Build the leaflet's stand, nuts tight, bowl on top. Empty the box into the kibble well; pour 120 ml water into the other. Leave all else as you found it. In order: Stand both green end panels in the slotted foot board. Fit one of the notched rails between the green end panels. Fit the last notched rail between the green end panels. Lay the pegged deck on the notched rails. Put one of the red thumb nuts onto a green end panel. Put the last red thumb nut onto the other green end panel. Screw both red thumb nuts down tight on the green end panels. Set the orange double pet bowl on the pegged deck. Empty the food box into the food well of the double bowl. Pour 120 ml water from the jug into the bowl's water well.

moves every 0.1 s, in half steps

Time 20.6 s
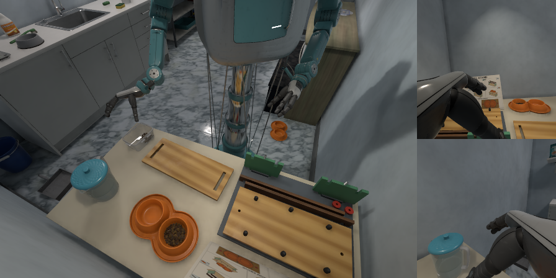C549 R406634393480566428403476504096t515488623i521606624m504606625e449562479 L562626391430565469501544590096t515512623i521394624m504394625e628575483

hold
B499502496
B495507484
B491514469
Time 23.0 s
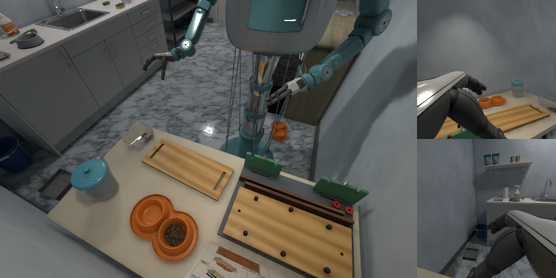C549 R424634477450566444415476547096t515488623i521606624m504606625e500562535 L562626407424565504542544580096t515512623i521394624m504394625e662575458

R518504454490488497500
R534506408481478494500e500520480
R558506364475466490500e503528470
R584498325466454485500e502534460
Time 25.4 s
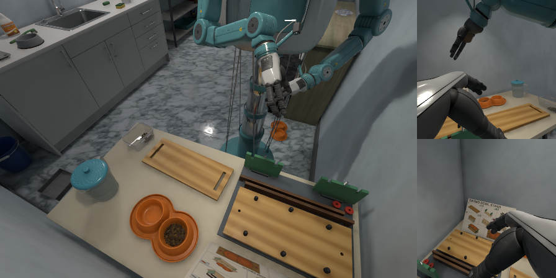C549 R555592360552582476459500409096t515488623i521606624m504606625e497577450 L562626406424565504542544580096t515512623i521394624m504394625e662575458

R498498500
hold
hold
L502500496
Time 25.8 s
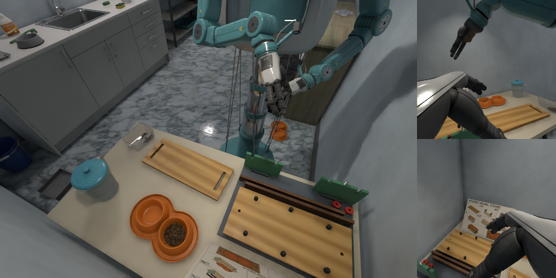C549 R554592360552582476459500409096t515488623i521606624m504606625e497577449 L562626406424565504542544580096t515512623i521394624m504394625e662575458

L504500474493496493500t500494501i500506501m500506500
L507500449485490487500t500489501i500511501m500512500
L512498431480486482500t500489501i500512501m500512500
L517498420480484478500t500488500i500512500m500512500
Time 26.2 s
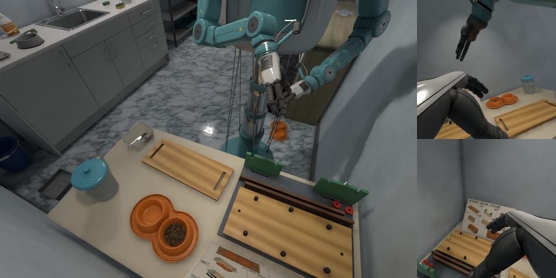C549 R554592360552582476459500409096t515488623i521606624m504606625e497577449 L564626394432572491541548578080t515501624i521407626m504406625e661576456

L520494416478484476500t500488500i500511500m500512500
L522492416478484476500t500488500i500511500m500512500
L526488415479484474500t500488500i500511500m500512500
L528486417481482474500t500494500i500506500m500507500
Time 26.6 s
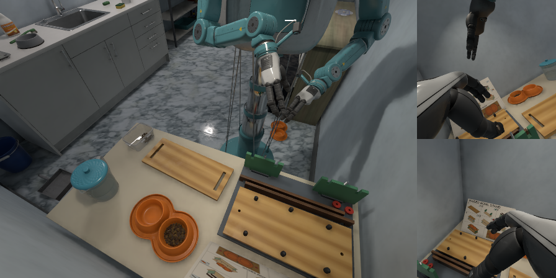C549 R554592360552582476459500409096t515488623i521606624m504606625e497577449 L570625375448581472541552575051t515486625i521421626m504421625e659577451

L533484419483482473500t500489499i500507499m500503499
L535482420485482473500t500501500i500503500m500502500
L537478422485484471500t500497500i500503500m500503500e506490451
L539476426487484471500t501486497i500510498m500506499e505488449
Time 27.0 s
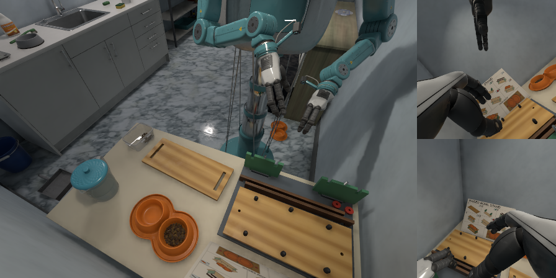C549 R554592360552582476459500409096t515488623i521606624m504606625e497577449 L579621358470585457542552574042t515482624i521426625m504424625e658576442

L543472428489482471500t500499500i500501500m500502500e506486451
L548472431491482469500t500491498i500506499m500504499
L550468435493482469500t499506501i500495501m500499501
L553466439495482468500
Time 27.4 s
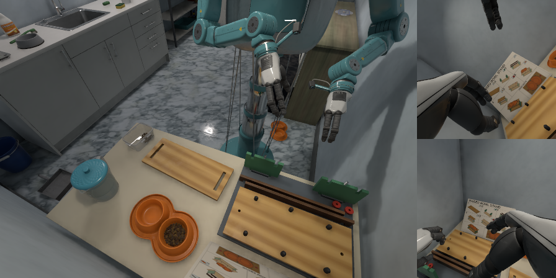C549 R554592360552582476459500409096t515488623i521606624m504606625e497577449 L590614343496587450543546577034t515477623i521429625m504427625e660573431

L553464445499484468500
L555464449503484468500
L558462454505484469500
L559460460507484469500
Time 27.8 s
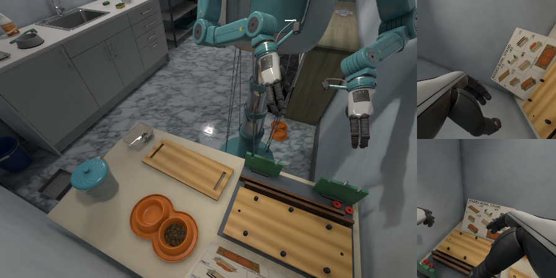C549 R554592360552582476459500409096t515488623i521606624m504606625e497577449 L604606332522586453543534583040t515480624i521426625m504426625e661568422

L557456469511486469500
L556456477515488470500e510464455
L557456485519492472500
L551456491522494474500
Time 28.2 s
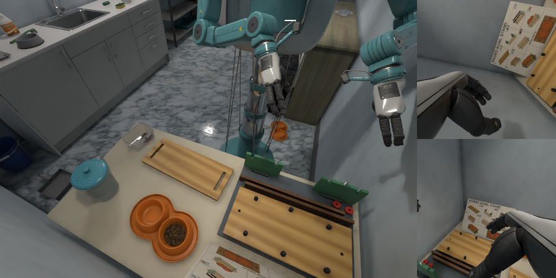C549 R554592360552582476459500409096t515488623i521606624m504606625e497577449 L617597328544583466542514590040t515480624i521426625m504426625e663561413

L542462498522496478500
L530470501519498484500
L516484502511498493500
hold
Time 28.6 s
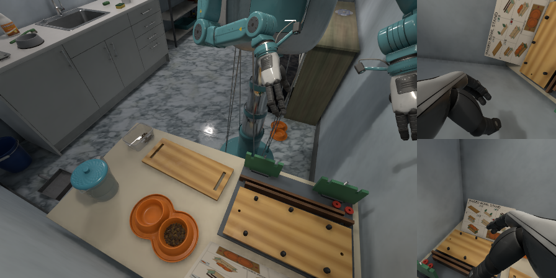C549 R554592360553582476459500409096t515488623i521606624m504606625e497577449 L623592329552582476542500591040t515480624i521426625m504426625e664556408

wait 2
R500502500 L500502498
R500508500e487502491 L500508498e496514502
R500520500e479508486 L500518500e494528505
R500530500e485522489 L498530500e494540505
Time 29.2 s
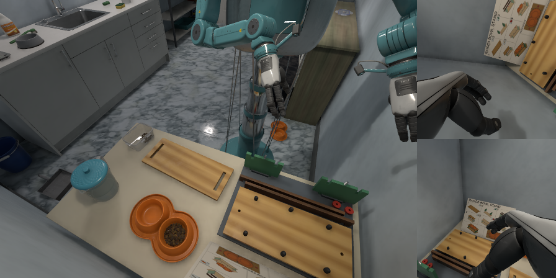C549 R554594360552582476459500409096t515488623i521606624m504606625e494578448 L623594329552582476541500591040t515480624i521426625m504426625e663559409

R500536500e495534494 L498536500e494546505
R500544500e500542498 L502544500500500498500e494552505
R500550500e502546502 L502552500e495554507
R500552500e502546502 L500554500e495554507
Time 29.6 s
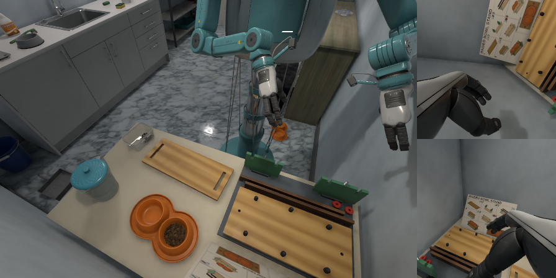C549 R554603360552582476459500409096t515488623i521606624m504606625e494587448 L623603329552582476541500591040t515480624i521426625m504426625e662569410

R502546500e502544500 L498546500e496550504
R500542500e500542498 L500542500e496548502
R500540500e500542498 L500540500e498546502
R500542500e500542498 L500542500e498546502
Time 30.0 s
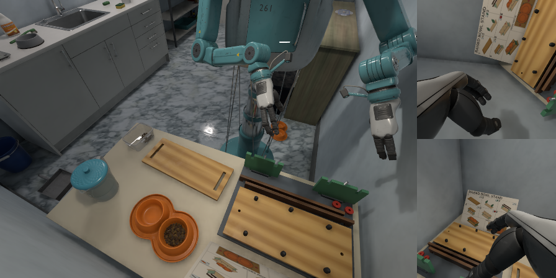C549 R554613360552582476459500409096t515488623i521606624m504606625e494596448 L623613329552582476541500591040t515480624i521426625m504426625e661580410

R500540500e502542498 L500540500e498546500
R500542500e502542498 L500542500e498546502
R500542500e500542498 L500542500e498546500
R500544500e500542498 L500542500e498548500
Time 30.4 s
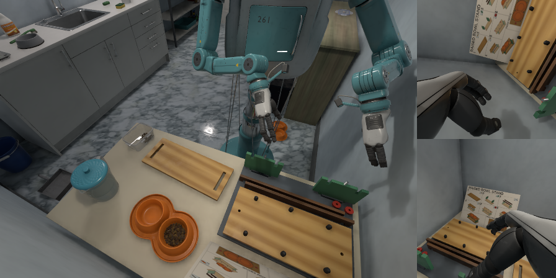C549 R554622360553582476459500409096t515488623i521606624m504606625e494605448 L623622329553582476541500591040t515480624i521426625m504426625e661590411

R500540500e500542496 L500540500e498546500
R500540500e502542498 L500542500e498546500
R500540500e502542496 L500540500e498546500
R500542500502500500500e500544496 L500540500e498546500
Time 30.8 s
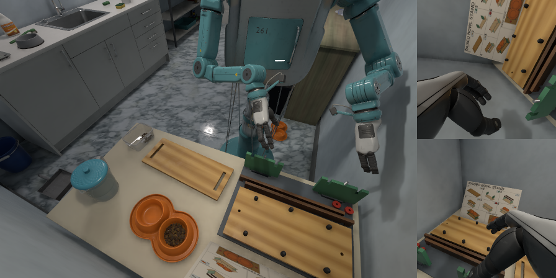C549 R554631360552582476459500409096t515488623i521606624m504606625e494615448 L623631329552582476541500591040t515480624i521426625m504426625e660600411

R500542500e500544496 L500542500e498546500
R500540500e500544498 L500542500e498546500
R500540500e500544498 L500542500e498548500
R500542500e500544498 L500542500e498548500
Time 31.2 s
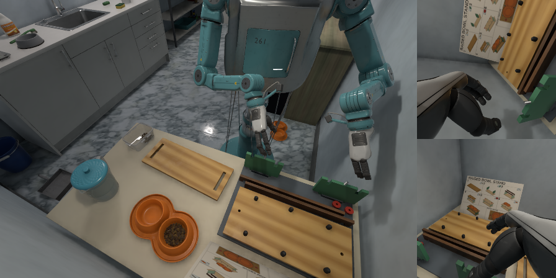C549 R554640360553582477459501409096t515488623i521606624m504606625e493624447 L623640329552582476541500591040t515480624i521426625m504426625e660610411

R500542500e500544498 L500542500e498548500
R500540500e500544498 L500540500e498546500
R500540500e500544498 L500540500e496548500
R500536500e500544496 L500536500e496548500
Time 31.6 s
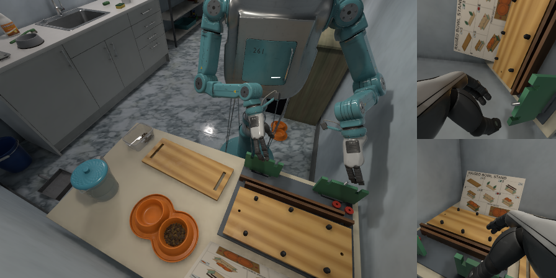C549 R554649360552582477459501409096t515488623i521606624m504606625e493634447 L623649329552582476541500591040t515480624i521426625m504426625e660620411

R500530500e499542492 L500530500e498546498
R500520500e499534492 L500520500e498536498
R500510500e500518496 L500510500e496522500
R500502500498500500500 L500502500e496508502
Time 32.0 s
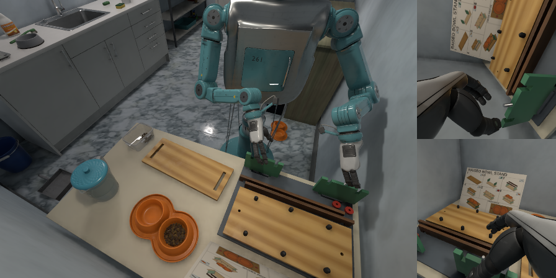C549 R554653360553582477459501409096t515488623i521606624m504606625e493641445 L623653329552582476541500591040t515480624i521426625m504426625e659628411

hold
hold
hold
hold
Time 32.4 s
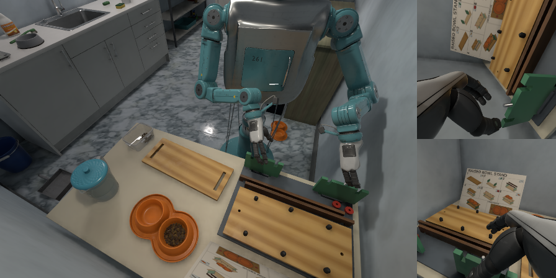C549 R554653360552582476459500409096t515488623i521606624m504606625e493641446 L623653329552582476541500591040t515480624i521426625m504426625e659628411

R498518500t500505501i500495501m500494500 L498516500t500495500i500505500m500505500
R496534500t500511501i500489501m500489500 L496532500
R496538500502500500500t500511501i500488501m500488500 L496540500i500505500m500505500
R496538500t500513500i500488500m500488500 L498538498t500496500i500505500m500504500
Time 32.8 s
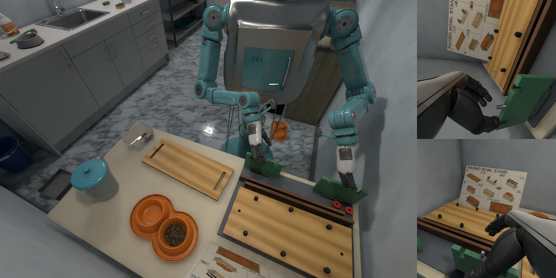C549 R554659360552582477459500409083t515498624i521595626m504596625e493641448 L622659329553582476541500591031t515476624i521430625m504431625e658630412

R498538500t500512500i500489500m500488500 L500538498
R500540500t500512500i500489500m500488500 L498540500500500502500t501491498i500507498m500504498
R500538500t500513500i500489500m500488500 L498540500t500500501i500501500m500501500
R500538500t500511500i500489500m500488500e499502508 L500538500t501493499i500505499m500503499
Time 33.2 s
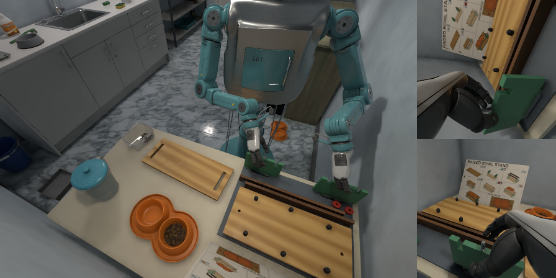C549 R553667360552582477459501409054t515512624i521581626m504582625e493642450 L622667329552582477541500591020t515470623i521436624m504435624e657632414

R500538500t500510500i500488500m500488500e499502506 L500536500t502482494i499512496m500507498
R500534500t500509500i500489500m500489500e501502506 L500534502t500502500i500498500m500499500
R500520502t500509500i500494500m500495500e502502504 L500520500t499508502i500493502
Rt500503500i500496500m500496500e500500502 L500508500t499511503i501492502m500495502
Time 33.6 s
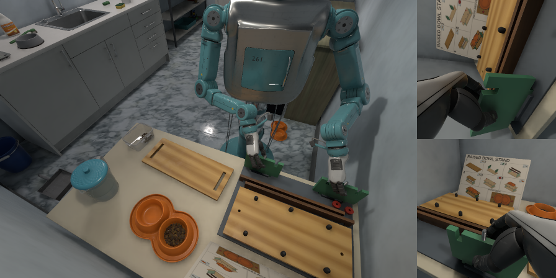C549 R554674360552582477459501409029t515524625i521568626m504568625e493643451 L622674329552582477541500591018t515469623i521436625m504435624e656633416

Rt500503500 Lt500505501i500497501m500498501
Rt501507498i500493498m500496499 L500500500t500501500
Rt500502500i500499500m500499500
Rt500504500i500495500m500495500 Lt500494500i500505500m500505500
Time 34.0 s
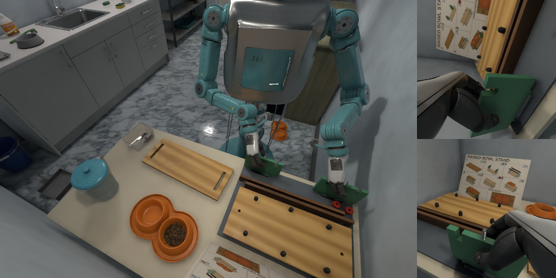C549 R554674360552582477459501409020t516529624i521563625m504565625e493643451 L622674329552582476541500591025t515473624i521433626m504434625e655633416

Li500506500
Rt500504500i500495500m500495500 Lt500495500i500506500m500505500
Rt500504500i500495500m500495500 Lt500495500i500506500m500505500
Rt500504500i500495500m500495500 Lt500496500i500506500m500505500
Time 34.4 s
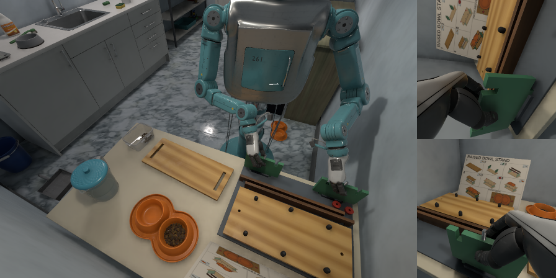C549 R553674360552582477459501409012t516532624i521559626m504560625e493643451 L622674329552582476541500591012t515467624i521440626m504440625e656633416

Rt500504500i500495500m500495500 Lt500501500i500506500m500505500
Rt500499500i500499500m500497500 Lt500499500i500502500m500501500
Rt500506498i500496498m500499499 Lt501492498i500504498m500501499
Rt501512496i499493497m500497498 Lt501485495i500507497m500502498
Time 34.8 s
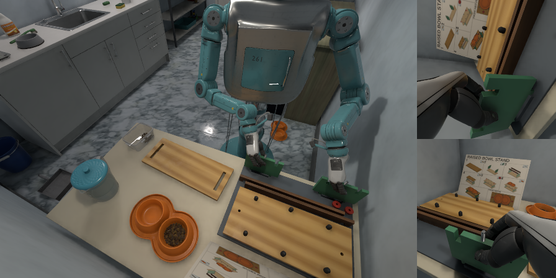C549 R553674360552582477459501409010t516532625i521557626m504557626e493643451 L622674329552582476541500591009t515467625i521443626m504442626e656633416

Rt501517494i499490496m500496497 Lt502482494i499510496m500504498
Lm500505498
Rm500495498 Li499511496m500506498
R500500500
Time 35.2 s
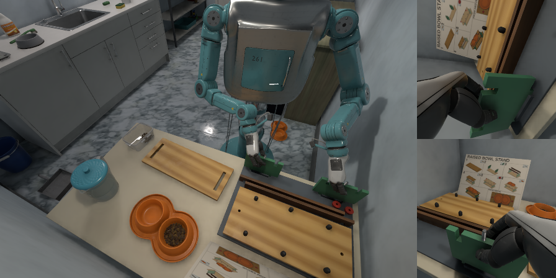C549 R553674360552582477459501409007t515535624i521556625m504557625e493643451 L622674329552582476541500591007t515465624i520443626m504442625e656633416

hold
hold
R498468500500502500500 L498466500
R492434503500504500500 L494434503500504500500
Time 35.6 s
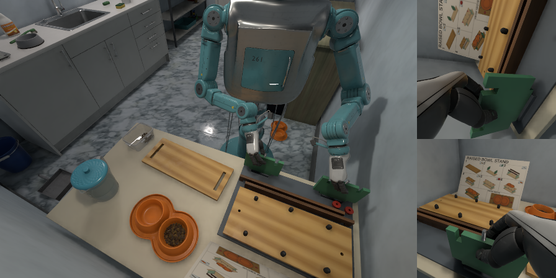C549 R553669360552582476458501409007t515535624i521556625m504557625e493643451 L621669329552582476542500591007t515465624i521443626m504443625e656632415

R469422509500512500500 L471424507500514500500
R441434518500522500500e479500512 L445434513500522500500
R420460524500532500500e473504531 L425458515500530500500
R406486529500536500500 L415486518500536500500
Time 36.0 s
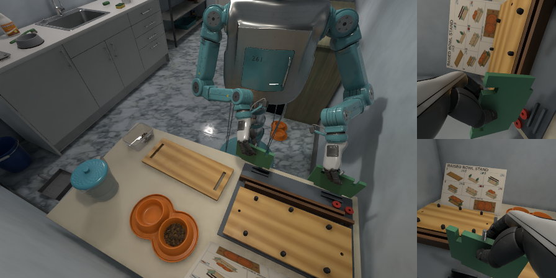C549 R539658364547582467442501418007t515535624i521556625m504557625e489643454 L609658331547582467558500582007t515465624i521443626m504443625e656630412

R404500531500538500500 L412500520500538500500
R404502529500538502500 L412502520500538500500
R404502529500538502500e478502544 L411500518500538500500
R404502529500538500500e476498540 L411500518500536500500
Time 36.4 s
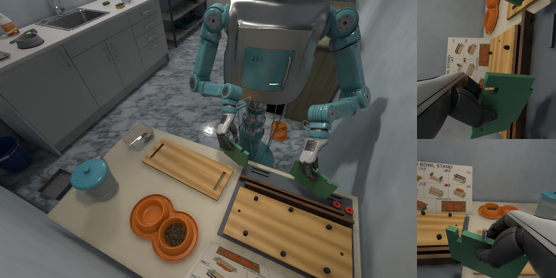C549 R518658370536582455422500438007t515535624i521556625m504557625e485644465 L589658335536582455578500562007t515465624i521443626m504443625e651631409

R404500529500538500500 L413502520500536500500
R404500529500538500500 L413500520500538500500t500484495
R406502527500538500500 L413500518500538500500
R406502527500538502500e484494528 L413502516502538502500
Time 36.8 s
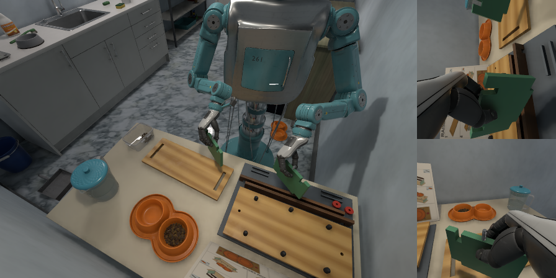C549 R497658375522582447408501462007t515535624i521556625m504557625e481643473 L570658338523582447592499538007t515465624i521443626m504443625e645631405

R404500527500538502500e482494524 L413502516502538502500
R404500527500536500500e486496521 L413500518500538500500
R406502529500536500500e492496519 L413500520500538500500
R406500527500538500500e493496513 L415500518500536502500
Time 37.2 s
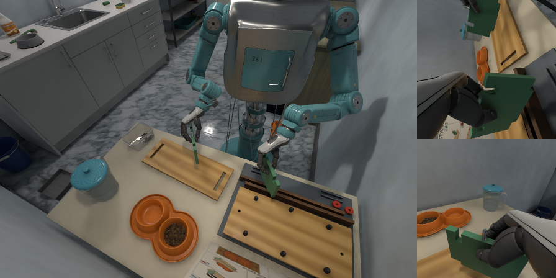C549 R476658381507582443401501488007t515535624i521556625m504557625e478642478 L550659342507582443599499511007t515465624i521443626m504443626e636630400

R406500527500538502500e493496507 L415500516500536502500
R406500527500538502500e492496503 L413500516500538500500
R406500527502538500500e492496499 L413500516500538500500
R406500527500538500500e491496495 L413500516500538500500
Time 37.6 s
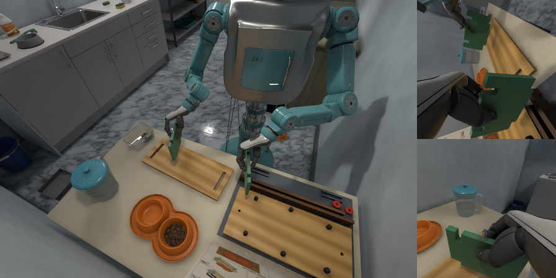C549 R455658387491582443401501517007t515535624i521556625m504557625e476641479 L531659345491582444599499484007t515465624i521443626m504443626e626626394

R406500525500538502500e491496491 L413500516500538502500
R406502525500538502500e491496487 L415502516500536502500
R410512524500536500500e491496487 L419512516502536500500
R420528522500532500500e495498488 L425526515500532500500
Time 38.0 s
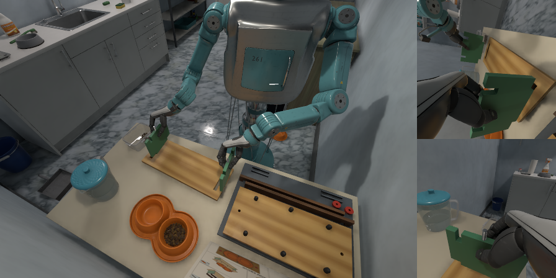C549 R434661392476582448409501542007t515535624i521556625m504557625e474640477 L512661348476582449591500458007t515465624i521443626m504443626e612620389

R447542515500522500500e501502494 L451542509500522500500
R476548506 L478550504500510500500
R494532503 L496534502
hold
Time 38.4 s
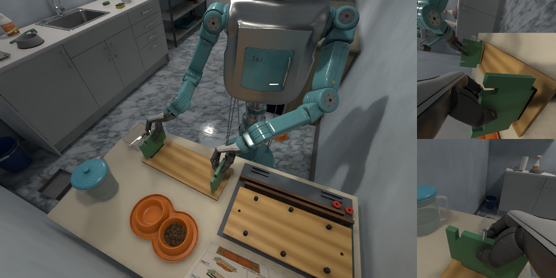C549 R429669393473582450413501549007t515535624i521556625m504557625e475641477 L507669349473582450587500452007t515465624i521443626m504443626e603619391

R500500500500502502500
L500498500
R502500500500500500500
hold
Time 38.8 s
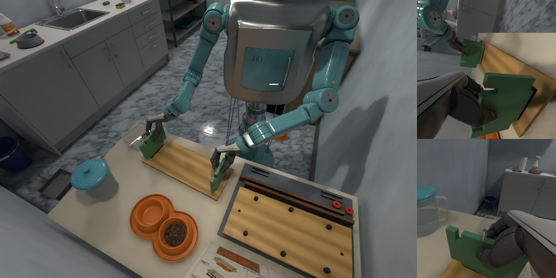C549 R429669393472582450413500549007t515535624i521556625m504557625e475641476 L507669349473582450587500452007t515465624i521443626m504443626e603619391

R500504500500502500500 L500502500500502502500
R500508500502502502500 L500506500500504502500
R502510500502502502500 L500508498500504502500
R500510500502504502500t502514496i500489496m501494497 L502508498500502502500
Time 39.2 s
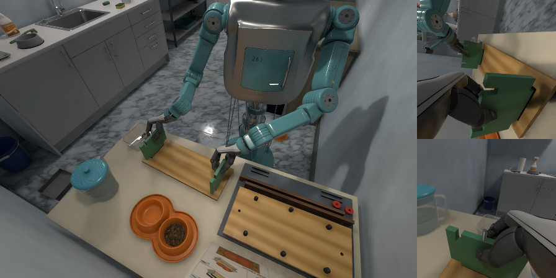C549 R429671393470582451414499551007t515535624i521556625m504557625e476641476 L507671349470582451586501449007t515465624i521443626m504443626e603619391

R500510500 L502510500
R500510500 L502512500
R500510500 L500510502
R500512502 L500510502
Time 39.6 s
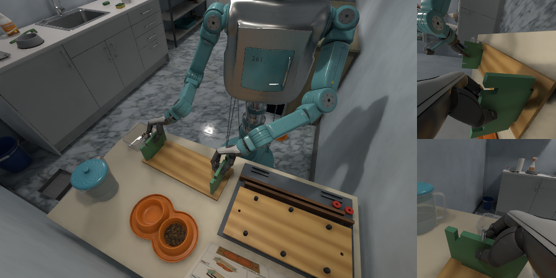C549 R429673393469582452414498551007t516534624i522556625m505557625e477641475 L507673349470582451586501449007t515465624i521443626m504443626e603620392

R500512502 L500514500
R500510500 L498512498
R500508500 L500508500
R500508500 L500506500
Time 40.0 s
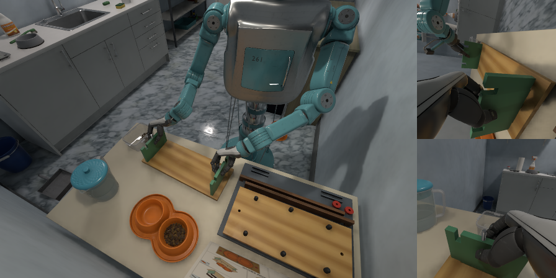C549 R429675393469582452414498551007t516534624i522556625m505557625e477642475 L507675349470582451586501449007t515465624i521443626m504443626e602621393

hold
hold
R500502500t501513496i499492497m500495498 Lt501487496i500509497m501505498
Rt500505499i499497499m500498499 L500502500502502500500t500494499i500504499m500502499
Rt500499500i500501500m500501500 Lt500501500i500499500m500499500
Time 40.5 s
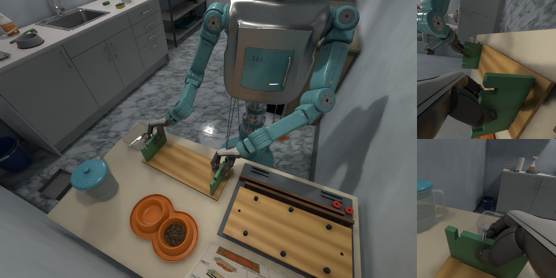C549 R429675393469582452414498551008t516534624i522556625m505557625e477642475 L507675349469582451586502449007t515465625i521443626m504443626e602621393

R500500500t500499500m500501500 Lt500501500
Rt500498500i500502500m500502500 L500500498t500501500i500498500m500498500
R500496500t500498500i500502500m500502500 L500494500t500502500i500498500m500497500
R500480500t500496500i500505500m500505500 L500478500t500504500i500495500m500495500
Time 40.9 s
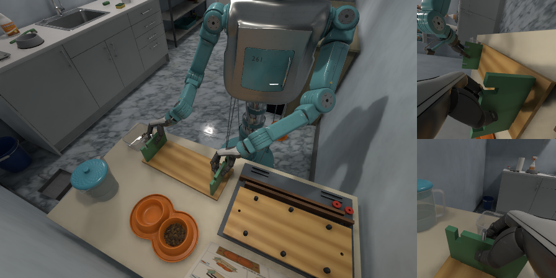C549 R429674394469582452414498551013t516531624i522559626m505560625e477642475 L507674349469582452586502449013t514468625i521440626m504440626e602620393

R500460500t500491500i500511500m500510500 L500462500t500509500i500490500m500491500
R500442498i500511500m500511500e484492496 L500444500t501509500i500489500m500490500
R500432498e479490492 L502434500
R500434500i499504500e483492490 L500432498
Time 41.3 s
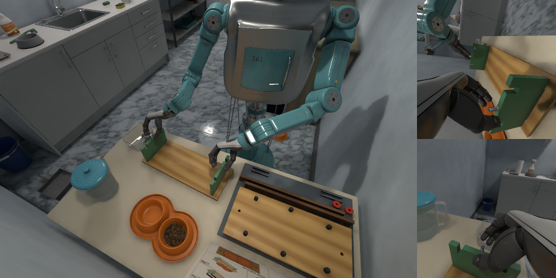C549 R429662393469582452414498551033t515523624i522570625m504571625e475640474 L507662349469582452586502449033t515477625i521429626m504429626e605618389

R500442500e487494489 L500442498
R500466500 L500464500
hold
hold
hold
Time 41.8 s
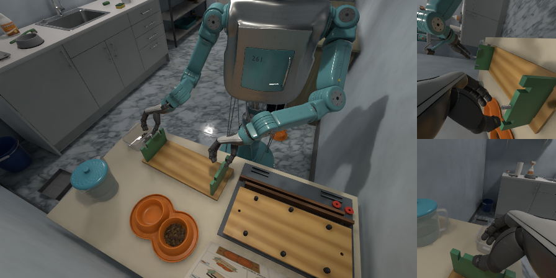C549 R429656394469582452414498551034t515523624i521571626m504571625e473640473 L507656349470582452586502449034t515477625i521429626m504429626e606615387

B501495500
B505483501
B509470501
B511462501
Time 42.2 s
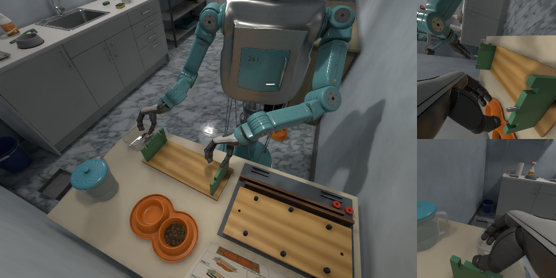C549 R422655393469582452414498551034t515523624i521571626m504571625e466640472 L501655349469582452586502449034t515477625i521429626m504429626e599615387

B511463501
B508474501
hold
hold
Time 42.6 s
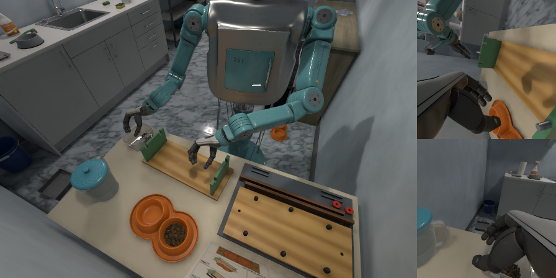C549 R409656392470582452414498551034t515523624i521571626m504571625e453640471 L488656348470582452586501449034t515477625i521429626m504429626e587615386

hold
hold
hold
hold
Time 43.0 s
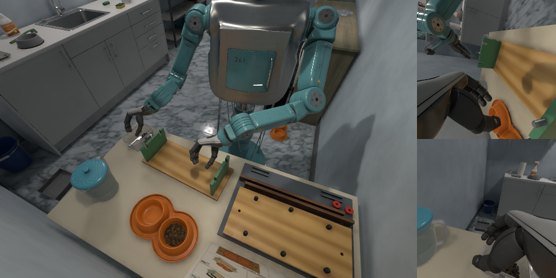C549 R411656392470582452414498551034t515523624i521571626m504571625e454640471 L489656348470582452586502449034t515477625i521429626m504429626e588615386

hold
R527500491502490502500t500505500i500496500m500496500 L526500494502490504500t500494500i500506500m500505500
R556500481504478504500t500506500i500495500m500495500 L553500485507480509500t500493500i500507500m500506500
R578500473506470503500i500494500m500495500 L576500479509474513500m500506500
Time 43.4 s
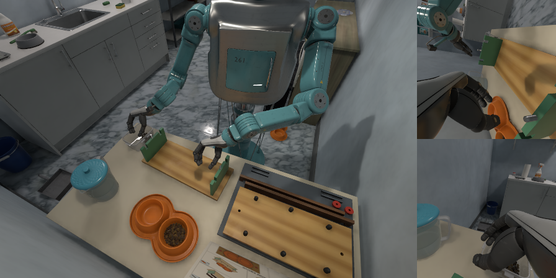C549 R416656390472583451410496544027t516526625i521568626m505568625e455640472 L495656347471582451589505455026t515473625i521433626m504433626e594618387

R588500470506466503500t500502500i500498500m500499500e506504503 L584500476509472515500t500494499i500504499m500502499
R589500468506464503500t500506499i500496499m500498500e504502500 L584502478509470515500t500499500i500501500m500501500
R589500468506464503500t500502500i500498500m500499500e508504495 L584500478509468515500
R591500467506464503500t500507498i500494499m500497499e511504491 L586500476509468515500
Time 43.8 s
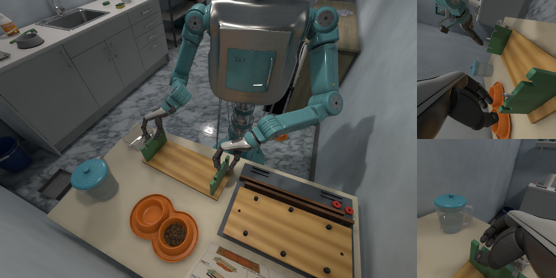C549 R436656383483584449402492520019t516531624i521564625m505566625e457641471 L513656342472583451596518477019t515470625i521436626m504435626e611624391

R591500467507462505500t499498500i500501500m500499500e511504487 L586502476509468515500t500501500
R589500468507462505500i500501500e512504483 L586502476512470517500
R589500468506464503500e514504479 L586500476511470515500
R589498468506464503500e514504475 L586500476509468515500
